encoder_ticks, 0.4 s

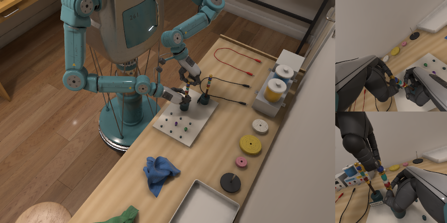R joints 11 28 -44 102 4 -23 93, 442 -28 107, 19 84 -50, 98 -22 0, 0, tips 19 35 107, 19 55 108, 6 45 62. L joints 72 5 -91 98 33 -102 106, 440 -29 188, 0 0 -100, -96 -28 0, 1, tips 18 -34 106, 19 -57 108, 7 -44 64. Torso joints 401. Base. Camera 891 -759 1133, -36 47 -81, 75 66 5
2168,2364,1545,3214,2098,1790,3103,0,19,35,107,19,55,108,6,45,62,2872,2105,1015,3166,2425,892,3249,1,18,-34,106,19,-57,108,7,-44,64,401,0,0,2048

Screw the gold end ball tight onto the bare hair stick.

2167,2364,1545,3219,2098,1785,3103,1,20,50,99,22,40,98,6,45,62,2942,2263,951,3251,2496,1300,2810,0,20,-48,99,21,-44,100,7,-45,63,400,0,0,2048
